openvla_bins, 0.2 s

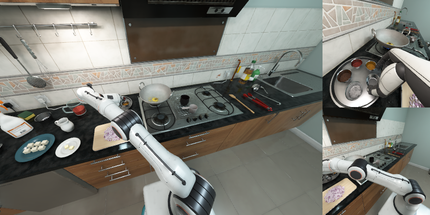R -393 -31 934, -19 38 90, 91 -27 31, 49, tips 22 18 177, 22 115 178, 9 62 105, -14 57 94, -30 56 84. Base. Head -16 42. Camera 679, 0 -74 -67

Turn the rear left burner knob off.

128 126 127 128 128 128 92 128 128 128 128 128 128 128 128 128 128 128 128 128 128 128 128 128 128 128 128
